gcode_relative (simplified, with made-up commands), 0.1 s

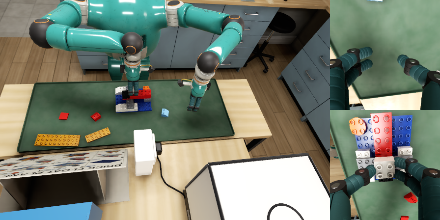R 480 -2 95, 1 0 -100, 100 -1 1, 25, tips 0 -22 144, 12 20 146, -12 20 146. L 566 244 91, 0 0 -100, -97 25 0, 40, tips 0 29 145, 12 -28 146, -12 -28 147. Base. Camera 1027 -29 778, -52 18 -83, 15 98 12

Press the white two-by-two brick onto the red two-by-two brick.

T1 G91 G1 X0.1 Y-0.2 Z-0.8 A0.0 B0.0 C0.0 S10.4
T2 G91 G1 X0.0 Y0.0 Z0.0 A0.0 B0.0 C0.0 S39.7
